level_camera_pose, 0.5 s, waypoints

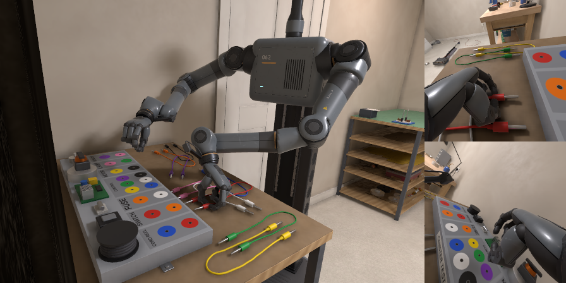R -238 271 789, -7 86 -50, -15 -51 -85, 9, tips 17 28 108, 26 64 109, 6 44 75, -13 40 67. L 4 410 685, -30 91 -29, -85 -11 52, 0, tips 16 -33 106, 25 -56 108, 6 -44 67, -13 -40 59. Base. Camera 408, 1 28 96, 100 -4 0
R441568447493586450485449415009t500500500i500500500m500500500r500500500 L501602421470591471415489552000t500500500i500500500m500500500r500500500 B500500500

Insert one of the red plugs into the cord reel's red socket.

R440568447493586450485449415009t500501499m500500499 L501594421471591470415490552000t502492498i499507497m500499496r500499498
